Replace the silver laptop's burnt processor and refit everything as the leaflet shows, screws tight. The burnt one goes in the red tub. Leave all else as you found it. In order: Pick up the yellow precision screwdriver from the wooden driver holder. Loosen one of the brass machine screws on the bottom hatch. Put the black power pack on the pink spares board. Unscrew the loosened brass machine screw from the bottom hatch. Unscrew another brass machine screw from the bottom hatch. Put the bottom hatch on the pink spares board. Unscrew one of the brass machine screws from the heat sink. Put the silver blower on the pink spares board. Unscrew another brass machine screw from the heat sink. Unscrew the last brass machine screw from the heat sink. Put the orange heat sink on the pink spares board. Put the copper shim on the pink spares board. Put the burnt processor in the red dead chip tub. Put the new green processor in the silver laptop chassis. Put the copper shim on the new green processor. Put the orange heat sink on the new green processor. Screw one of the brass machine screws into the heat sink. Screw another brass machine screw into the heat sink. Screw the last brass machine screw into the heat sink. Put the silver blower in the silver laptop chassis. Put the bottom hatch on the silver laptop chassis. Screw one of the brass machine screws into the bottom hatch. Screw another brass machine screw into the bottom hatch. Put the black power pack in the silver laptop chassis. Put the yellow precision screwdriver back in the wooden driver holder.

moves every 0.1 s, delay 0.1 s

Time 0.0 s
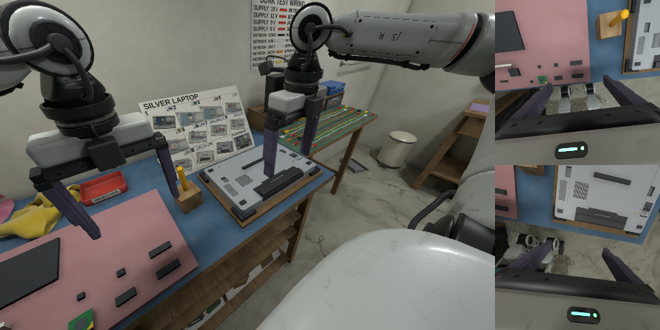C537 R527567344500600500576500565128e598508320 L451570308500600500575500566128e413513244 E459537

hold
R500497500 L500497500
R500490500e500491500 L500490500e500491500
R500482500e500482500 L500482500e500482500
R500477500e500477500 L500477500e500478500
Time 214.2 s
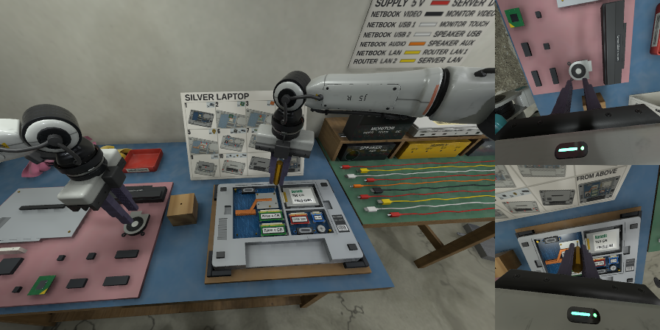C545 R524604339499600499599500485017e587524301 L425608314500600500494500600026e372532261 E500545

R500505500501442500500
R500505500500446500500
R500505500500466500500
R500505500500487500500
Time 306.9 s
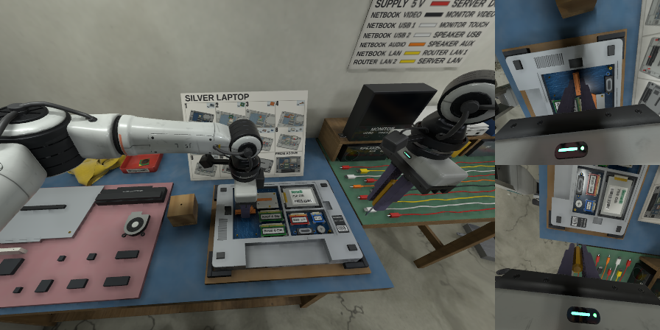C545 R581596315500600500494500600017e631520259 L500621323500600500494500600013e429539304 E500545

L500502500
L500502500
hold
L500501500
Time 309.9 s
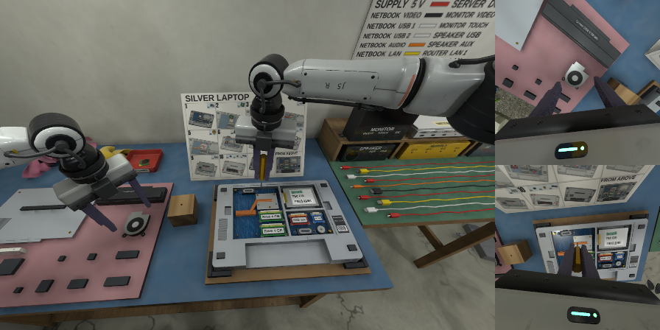C545 R512597337500600500599499483017e578524303 L423613316500600500567500575082e372535261 E500545

R497509501501444500500 L500500500500500500500
R499510500501448500500
R500506500500467500500
R500502500
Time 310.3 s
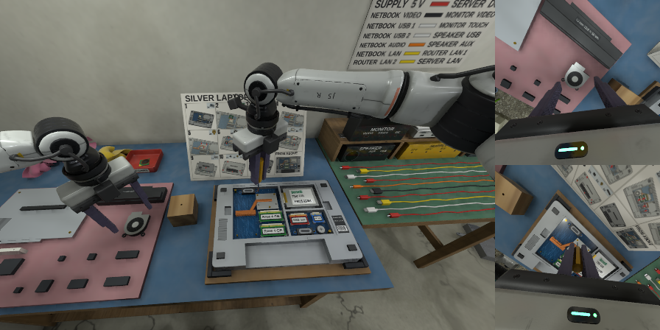C545 R510601338500600500573500569017e577529304 L422615316500600500567500575082e372536261 E500545

hold
R500500500500500500500
hold
hold
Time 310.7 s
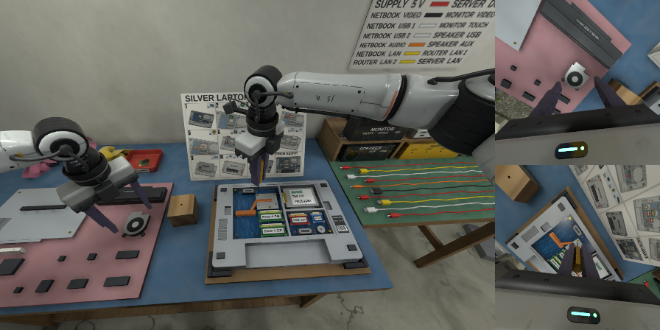C545 R510602338500600500565500576017e576529304 L422615316500600500566500575082e372536261 E500545

hold
R500504500
R500508500
R499508500
R499505500
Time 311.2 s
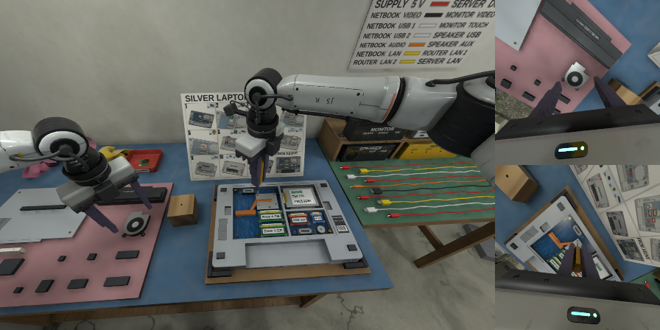C545 R510603338500600500565500576017e576530304 L422615316500600500566500575082e372536261 E500545

R500504500
R501504501500504500500
R501504501500524500500e499497500
R501505501500546500500
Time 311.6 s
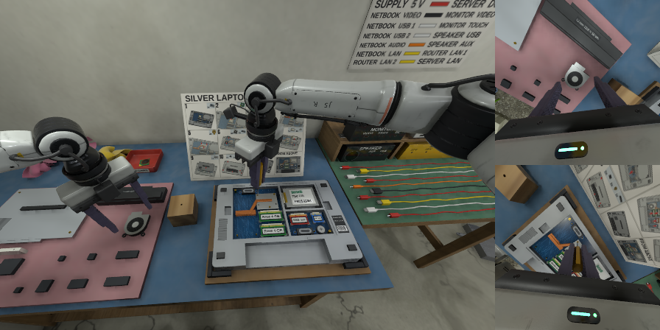C545 R510605338500600500567500574017e576531304 L422615316500600500566500575082e372536261 E500545

R501506501500557499500 L500500501
R501506500500559499500
R502506500500559500500
R502506500500560500500
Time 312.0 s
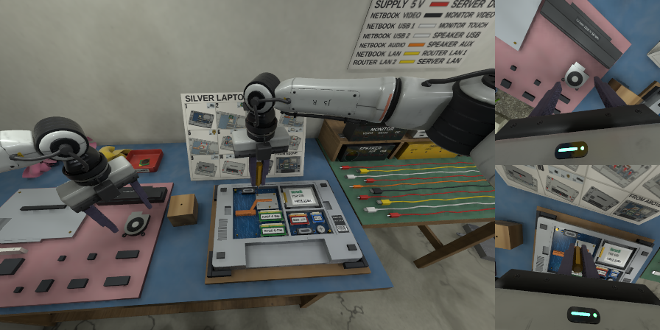C545 R510605339500600500600500507017e576529304 L422615316500600500566500575082e372536262 E500545

R502506500500560500500
R502506499500559500500e500497500
R502506499500559500500e501494499
R501506499499559500500
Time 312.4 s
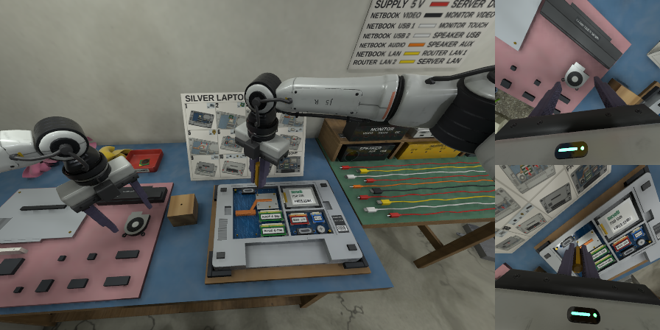C545 R510605339500600501568501427017e576528304 L422615316500600500566500575082e372536262 E500545

R501506499499559500500
R500506498500559500500
R500506498500559500500
R500506499499559500500
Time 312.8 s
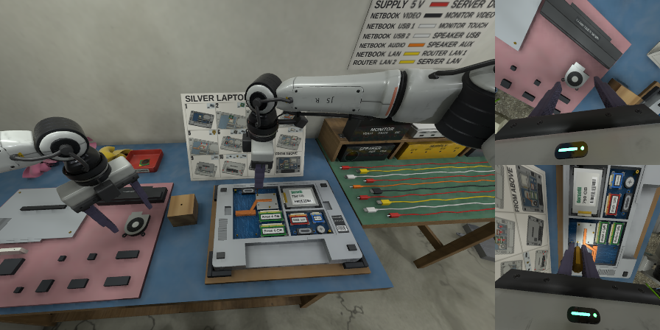C545 R510605339500600501487501401017e576525304 L422615316500600500566500575082e372536262 E500545

R500506499499560500500e496495500
R500506499500560500500e498493499
R499506499500559500500e498495499
R499506499500559500500e498496499
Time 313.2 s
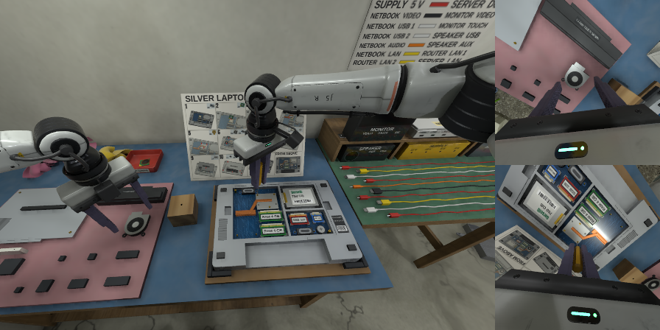C545 R510605338500600500421500439017e575523303 L422615316500600500566500575082e372536262 E500545

R499506500500559500500e497494499
R499506500500559500500e497494499
R499506500500559501500
R499506500500559501500
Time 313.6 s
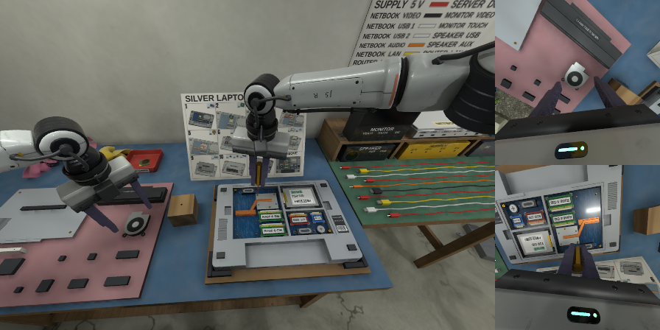C545 R510605338500600500406500533017e573519303 L422615316500600500566500575082e372536262 E500545

R499506501500559500500
R499506501500559500500
R500506501500559500500
R500505501500555500500
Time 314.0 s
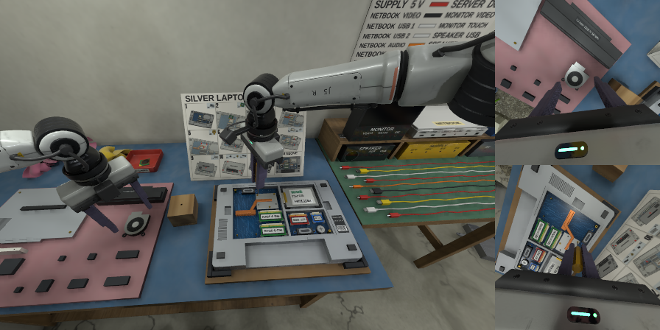C545 R510605338500600500456500590017e572516302 L422615316500600500566500575082e372536262 E500545

R500505501500535500500
R500505501500513500500
hold
hold
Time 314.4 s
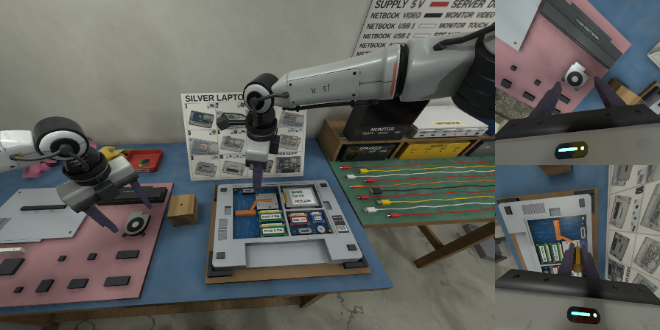C545 R510605338500600500518500598017e571514302 L422615316500600500566500575082e372536262 E500545

hold
R501500501
R501495501501496500500
R501494501500476500500
R500496499500454500500
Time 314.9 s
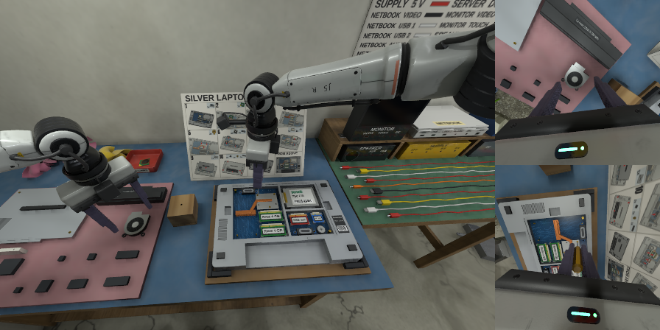C545 R510604338500600500516500599017e571514301 L422615316500600500566500575082e372536261 E500545

R500500499500444500500
R500501500500442500500
R501500499500442500500e504506501
R501500499500442500500
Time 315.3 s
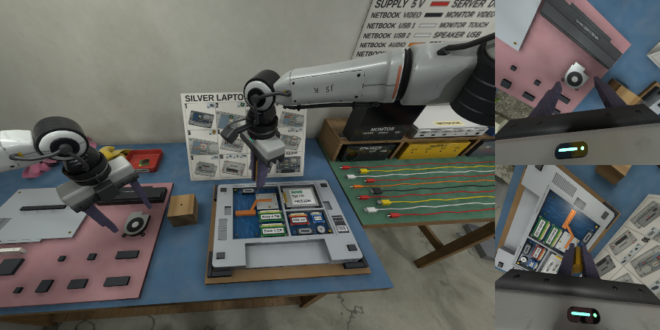C545 R510603338500600500442500582017e573517302 L422615316500600500566500575082e372536261 E500545

R501500500500442500500
R500500500500442500500
R500500500500442500500
R500500500500442500500
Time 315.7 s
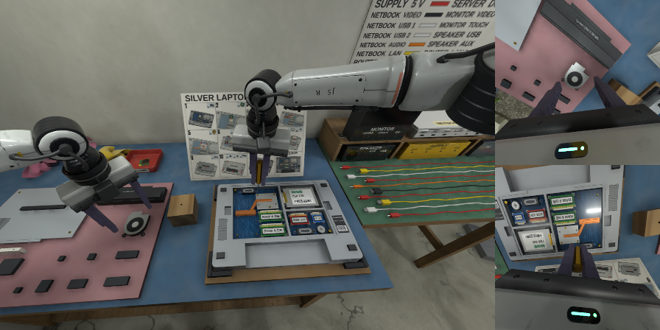C545 R510603338500600500400500508017e575520302 L422615316500600500566500575082e372536261 E500545

R501500501500442500500
R501500500499441500500e501505501
R501500500500441500500
R500500500500442500500
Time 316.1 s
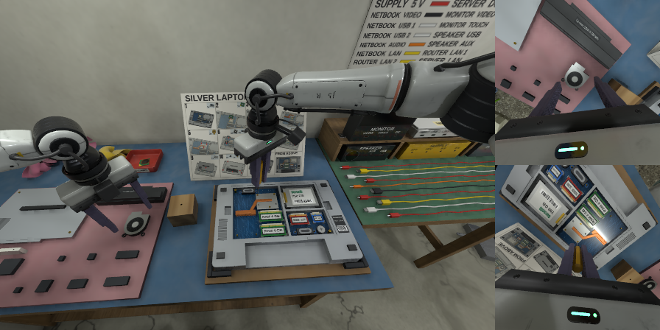C545 R510603338500600500431500428017e576523303 L422615316500600500566500575082e372536261 E500545

R500501500500442500500
R500500501500442500500
R500500501499442500500
R500500501499442500500e498503501
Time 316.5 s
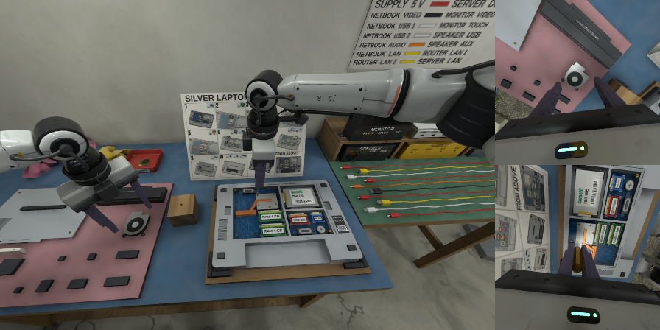C545 R511603338500600500501500400017e577526303 L422615316500600500566500575082e372536261 E500545

R500500501500441500500
R499500501501441500500
R499500500500442500500
R499500500500442500500
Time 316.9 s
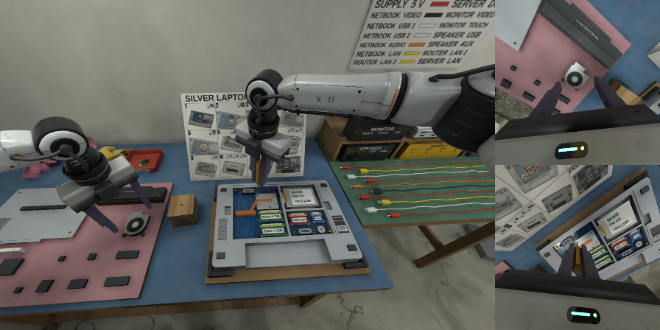C545 R510603339500600500584500446017e577528304 L422615316500600500566500575082e372536261 E500545

R499500500500442500500
R500500500500442500500
R500501500500442499500e499501500
R500503500500446499500
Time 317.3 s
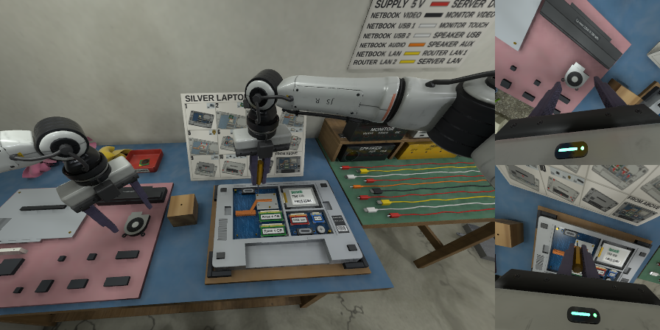C545 R510603339500600500595500531017e577530304 L422615316500600500566500575082e372536261 E500545

R499504499500466500500
R499506500500492500500
R500506501500522500500
R501505500500546500500
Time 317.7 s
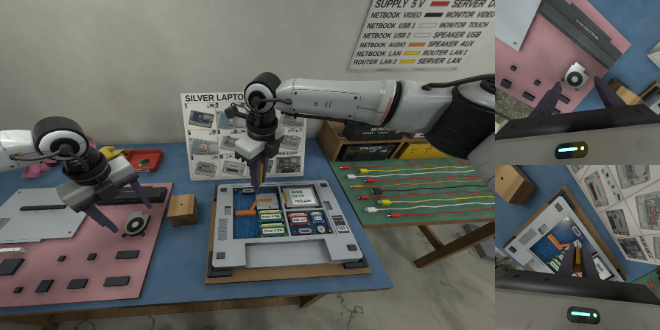C545 R510605339500600500569500572017e576531304 L422615316500600500566500575082e372536261 E500545

R501506500501557500500
R501506501500559500500e501496499
R501506501500559501500e500496500
R501506501500560500500
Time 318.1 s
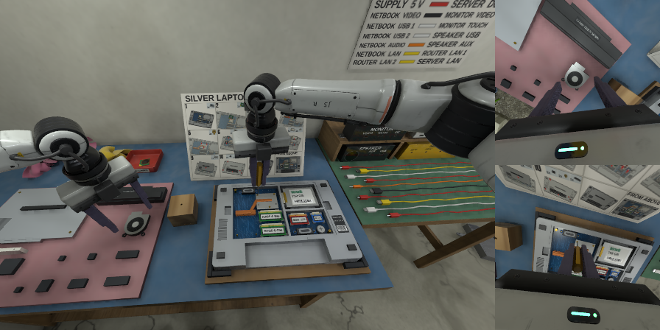C545 R510605339501600500599499516017e576530304 L422615316500600500566500575082e372536262 E500545

R501506500501560500500
R501506500501559500500
R501506501501559500500
R501506501500560500500
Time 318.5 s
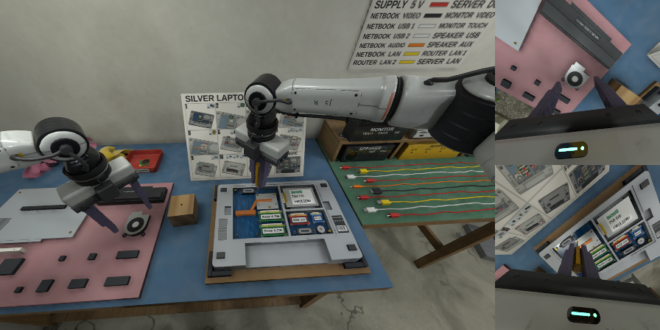C545 R510605339500600500567500426017e576528304 L422615316500600500566500575082e372536262 E500545

R501506501501560500500
R501506500501559500500
R501506500501559500500e501495499
R501506500500560500500e500494499
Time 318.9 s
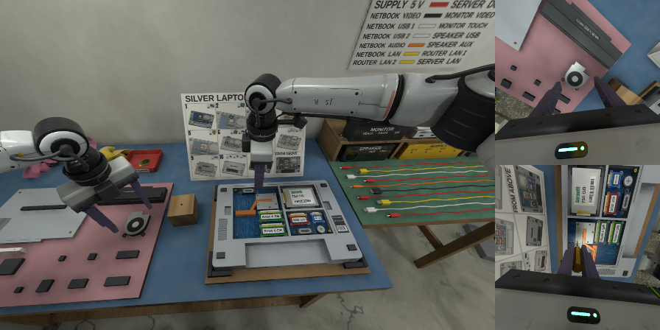C545 R510605338500600500485500401017e576527304 L422615316500600500566500575082e372536262 E500545

R501506500500560499500e499495499
R501506500500559499500e497496500
R501506500500559499500
R501506500500560499500
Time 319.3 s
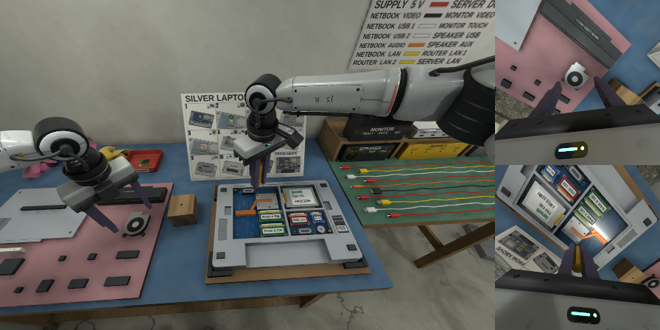C545 R510605338500600500414500449017e575524303 L422615316500600500566500575082e372536262 E500545

R501505500500560499500
R501505500500559500500
R501505500500559500500
R501505500500559499500e495493499
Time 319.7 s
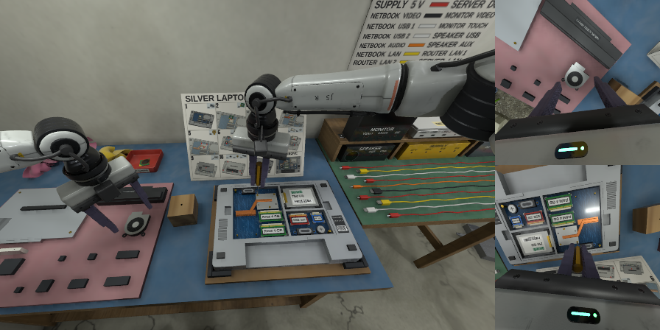C545 R510605338499600500406499534017e575522303 L422615316500600500566500575082e372536262 E500545

R500505500499559499500e493492499
R500505501499560499500
R501505500500560500500
R501505500500555500500
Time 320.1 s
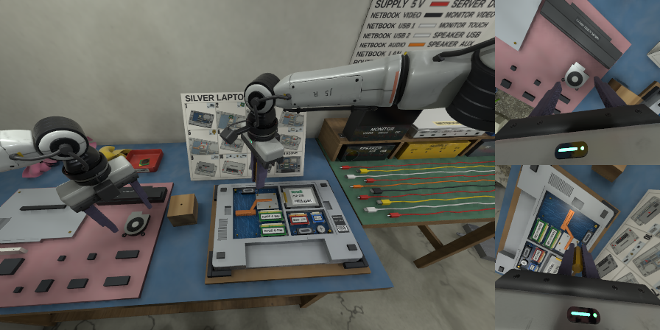C545 R510605338500600500466500594017e573518303 L422615316500600500566500575082e372536262 E500545

R501505500500535500500
hold
hold
hold
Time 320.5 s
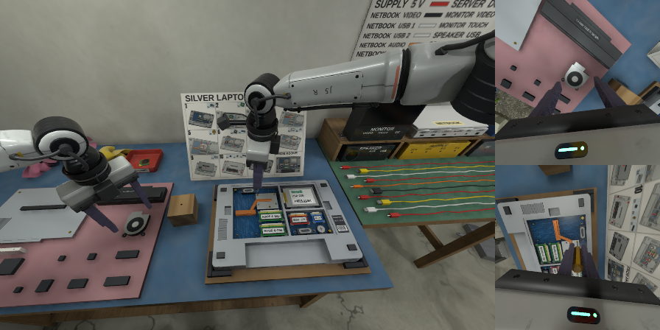C545 R510605339500600500518500598017e572516302 L422615316500600500566500575082e372536261 E500545

R500500500
R500495500499497500500
R500494500500476500500
R500496499500454500500
R500500499500444500500
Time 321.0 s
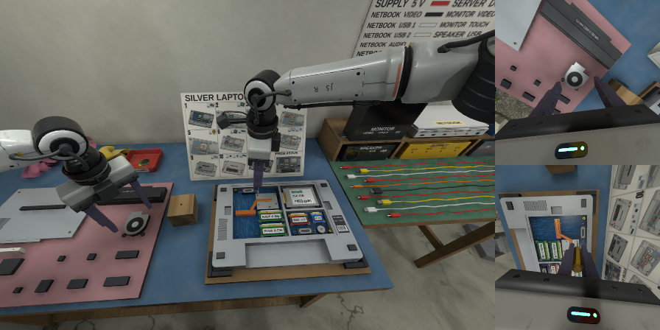C545 R510603338500600500503500600017e573516302 L422615316500600500566500575082e372535261 E500545

R500500500500442500500
R501500499500441500500
R500500499500441500500
R500501500500442500500e503504500
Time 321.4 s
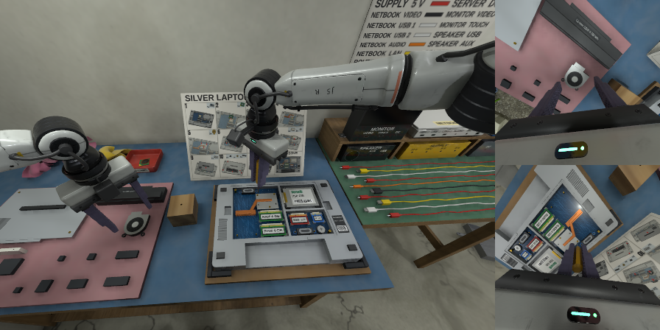C545 R510603338500600500426500567017e574520302 L422615316500600500566500575082e372535261 E500545

R501500500500442500500
R501500500500442500500
R500500500500441500500
R501500500500441500500
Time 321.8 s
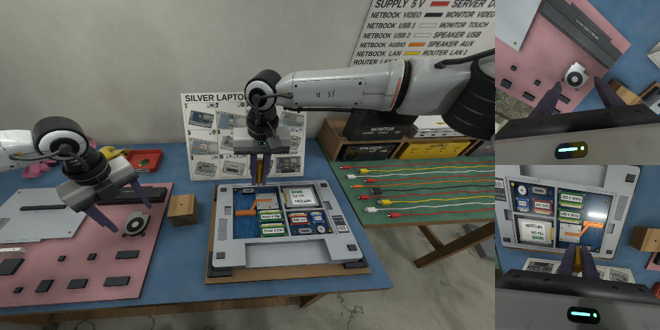C545 R510603338500600500401500485017e575522303 L422615316500600500566500575082e372536261 E500545

R501500501500442500500
R500501501500442500500
R500500501500442500500
R500500500499441500500
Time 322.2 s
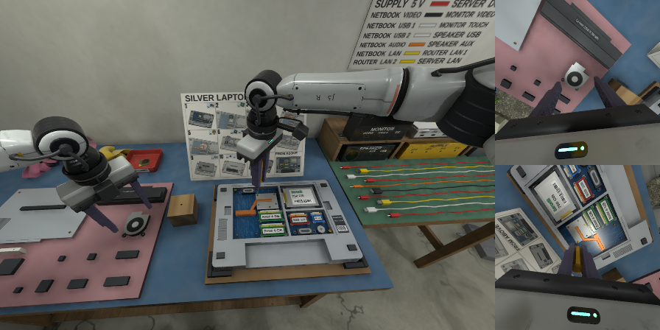C545 R510603338500600500449500414017e576525303 L422615316500600500566500575082e372536261 E500545

R500500500499441500500e500501500
R500500501500442500500
R500499501500442500500
R500500500500441500500
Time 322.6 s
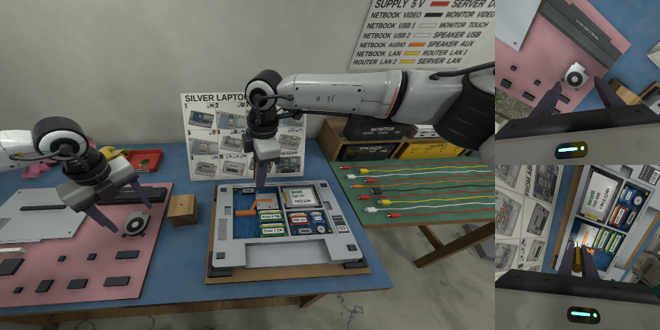C545 R510603338500600500534500406017e576527303 L422615316500600500566500575082e372536261 E500545

R499500501500441500500
R499500500500442500500
R499500500500442500500
R500500500500441500500
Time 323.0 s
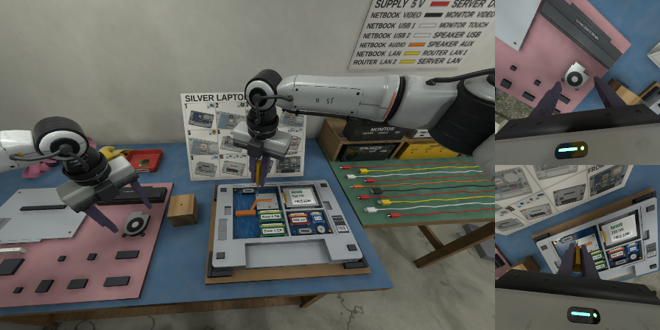C545 R510603339500600500594500467017e576529304 L422615316500600500566500575082e372536261 E500545

R500501500500441500500
R499502500500442500500
R499502500500446499500e498499500
R499504500500466499500
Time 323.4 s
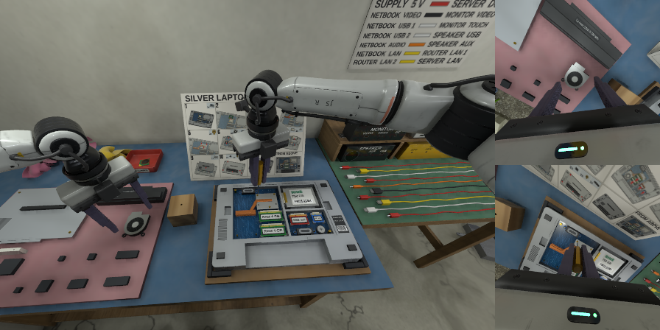C545 R510604339500600500585500552017e577531304 L422615316500600500566500575082e372536261 E500545

R500505500500492500500
R501506501500522500500
R501505501500546500500
R501504501500557500500
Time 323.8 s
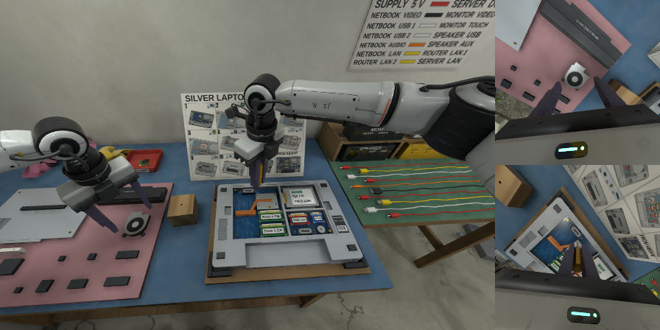C545 R510605339500600500576500565017e576531304 L422615316500600500566500575082e372536261 E500545

R501504500500559500500
R501504499500559500500
R501504499500559500500
R501504498500559500500 L500500500
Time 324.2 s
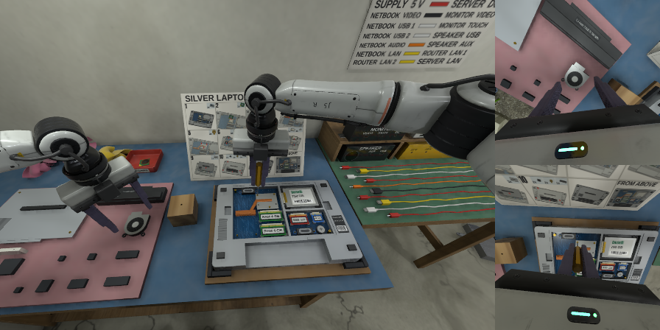C545 R510605339500600500599500484017e576531304 L422615316500600500566500575082e372536261 E500545

R501504498500560500500e502496499
R501504499500560500500e501495499
R501504499499559500500e499498500
R501504500500559500500e500499500
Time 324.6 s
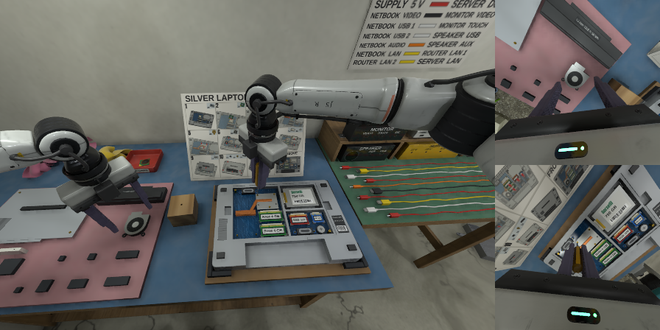C545 R510605339500600501559500419017e576529304 L422615316500600500566500575082e372536261 E500545

R500504500500559500500e499497500
R500504501500559500500
R499504501501559500500
R499504500501560500500
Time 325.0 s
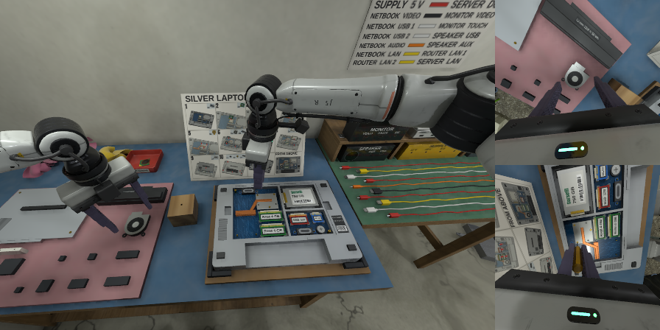C545 R510606338500600499465499406017e576528304 L422615316500600500566500575082e372536262 E500545

R499504500501560500500
R499504500501559500500
R499504501501559500500
R500504501501559500500e498492499
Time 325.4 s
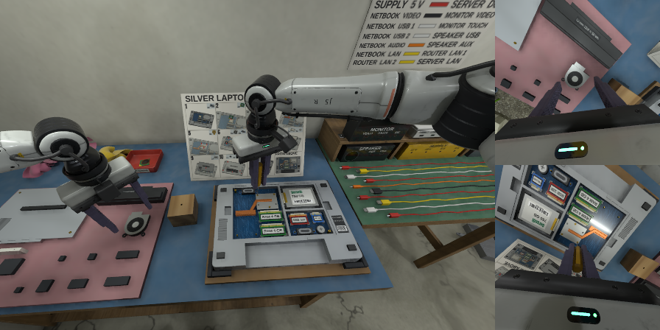C545 R510606338500600500405500468017e575526304 L422615316500600500566500575082e372536261 E500545

R500504501501559500500
R500504501501560500500
R500504502500560500500
R500504502500559500500
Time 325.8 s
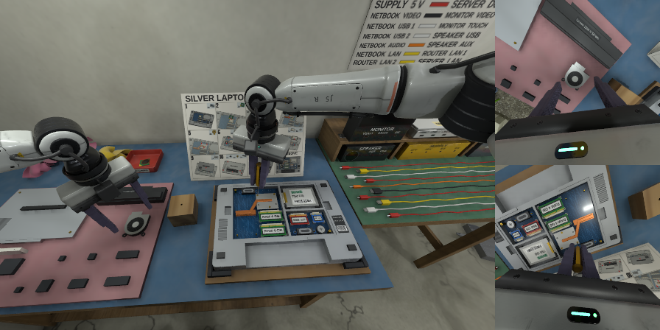C545 R510605338500600500416500554017e575523303 L422615316500600500566500575082e372536262 E500545

R500504501500559499500
R500504501500559499500
R501504501500555499500
R501504501500535500500
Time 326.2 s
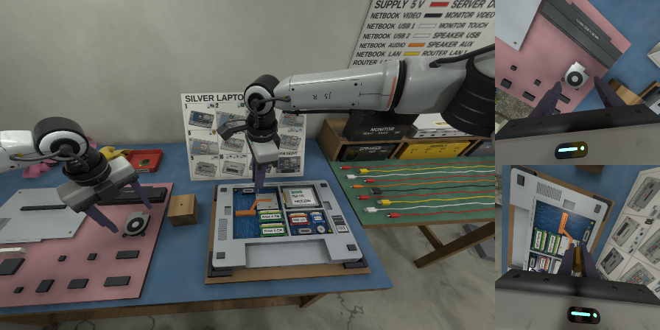C545 R509606338500600500477500597017e573520303 L422615316500600500566500575082e372536261 E500545

R501504500500513500500
R501504500
hold
R501503500
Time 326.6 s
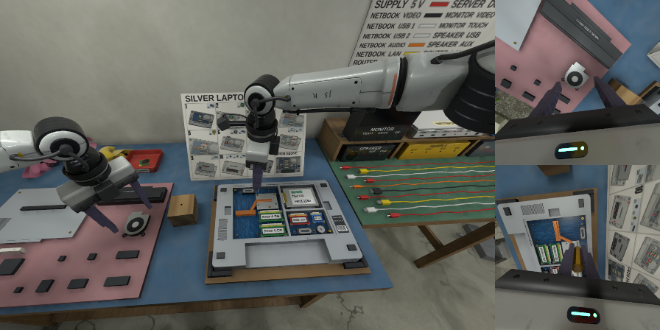C545 R509606338499600500518500598017e573519303 L422615316500600500566500575082e372536261 E500545

R501499500
R500495500500496499500
R500494500500476499500
R499497499500454500500
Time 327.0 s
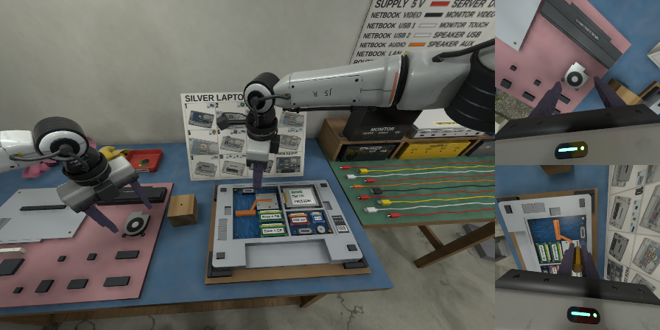C545 R509604338500600500511500599017e573519302 L422615316500600500566500575082e372536261 E500545

R500500499500443500500
R501500500500441500500e503503500
R500500500500442500500
R500500500500442500500
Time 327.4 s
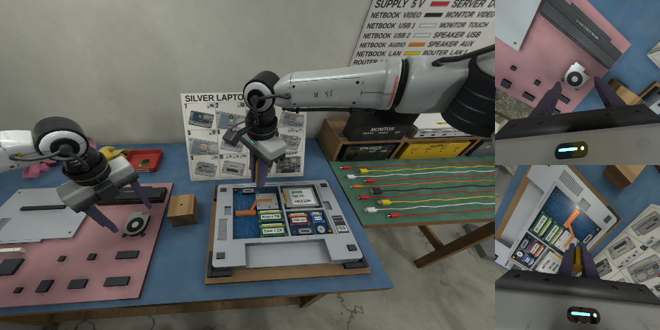C545 R510604338500600500433500575017e574521303 L422615316500600500566500575082e372536261 E500545

R501500499500441500500
R501500499500441500500
R501500500500441500500
R500500500499442500500
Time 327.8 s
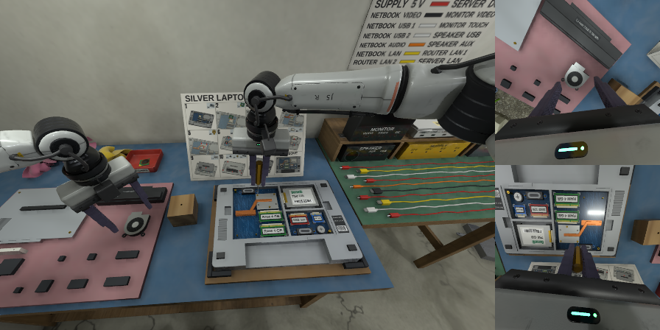C545 R510604338500600500400500495017e575524303 L422615316500600500566500575082e372536261 E500545

R501500501500442500500
R500500501500441501500
R500500500500441500500
R500500501500442500500
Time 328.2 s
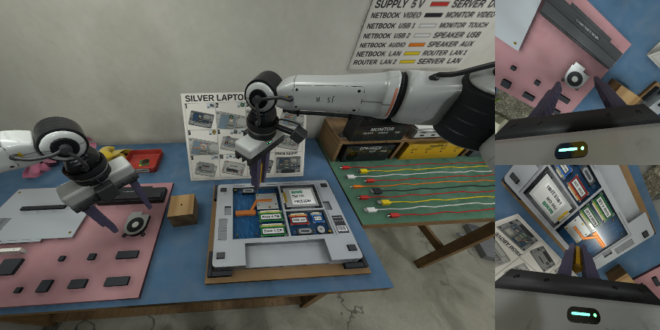C545 R510604338500600500441500420017e576527303 L422615316500600500566500575082e372536261 E500545

R500500500500441500500e501502500
R501500500500441500500
R500500501500441500500
R500500501499442500500
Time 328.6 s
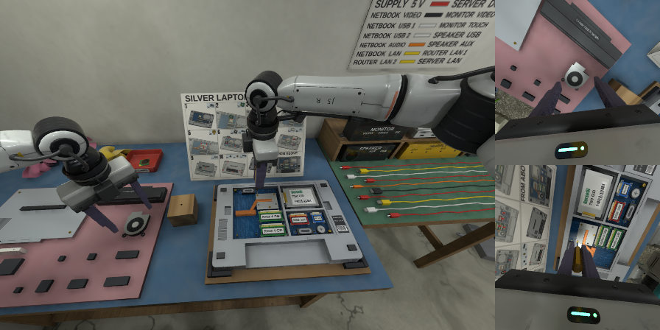C545 R510604338500600500525500403017e577528304 L422615316500600500566500575082e372536261 E500545

R499500501500442499500
R499500500500441500500
R499500500500441500500
R500500501500441500500
